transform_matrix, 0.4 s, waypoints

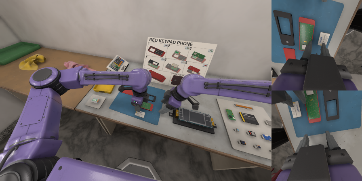R 438 -79 52, 6 34 -94, 99 -17 0, 60. L 418 53 42, 0 0 -100, -99 17 0, 33. Base. Head 11 48. Camera 127 15 505, 66 13 -74, 19 -98 0
right matrix: 0.157 0.986 0.058 0.438 0.926 -0.167 0.339 -0.079 0.344 0.000 -0.939 0.052; gripper: 0.060
left matrix: -0.166 -0.986 -0.004 0.418 -0.986 0.166 -0.001 0.053 0.001 0.004 -1.000 0.042; gripper: 0.033
base: 0.000 0.000 0.000
head: 0.191 0.840

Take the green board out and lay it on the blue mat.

right matrix: 0.157 0.986 0.057 0.439 0.926 -0.167 0.339 -0.079 0.344 0.000 -0.939 0.052
left matrix: -0.164 -0.986 -0.005 0.466 -0.986 0.164 -0.001 0.075 0.002 0.004 -1.000 0.038
head: 0.188 0.839
